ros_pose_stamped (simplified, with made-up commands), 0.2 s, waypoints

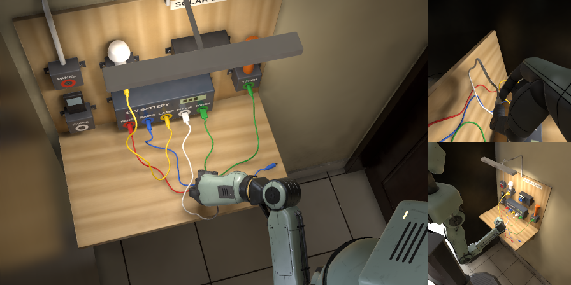R 510 -97 1008, 60 -26 -76, 43 90 3, 2, tips 22 40 129, 25 68 131, 8 54 76, -13 51 68. Base. Camera 134 317 2405, 29 -32 -90, -64 -76 7
pose: {position: {x: 0.5097, y: -0.0975, z: 1.0083}, orientation: {x: 0.209, y: 0.913, z: -0.063, w: 0.343}}
gripper: {position: 0.0017}
thumb: {thumb_x: 0.0215, thumb_y: 0.0403, thumb_z: 0.1288}
index: {index_x: 0.0247, index_y: 0.0682, index_z: 0.1307}
middle: {middle_x: 0.0084, middle_y: 0.0540, middle_z: 0.0757}
ring: {ring_x: -0.0133, ring_y: 0.0513, ring_z: 0.0676}
base: {forward: 0.0000, left: 0.0000, turn_left: 0.000}

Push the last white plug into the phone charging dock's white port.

pose: {position: {x: 0.5372, y: -0.0497, z: 1.0112}, orientation: {x: 0.223, y: 0.909, z: -0.067, w: 0.345}}
gripper: {position: 0.0000}
thumb: {thumb_x: 0.0235, thumb_y: 0.0507, thumb_z: 0.1243}
index: {index_x: 0.0264, index_y: 0.0589, index_z: 0.1261}
middle: {middle_x: 0.0084, middle_y: 0.0538, middle_z: 0.0759}
ring: {ring_x: -0.0133, ring_y: 0.0502, ring_z: 0.0687}
base: {forward: 0.0005, left: 0.0000, turn_left: -0.001}
